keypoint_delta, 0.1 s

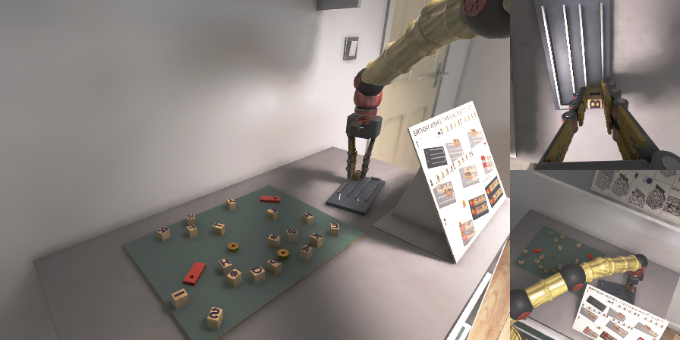R 326 400 893, 0 100 0, -83 0 56, 24. Base. Camera 445, 0 40 91, 100 1 0

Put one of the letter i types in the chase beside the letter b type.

R500500500513501491488501508 B500500500
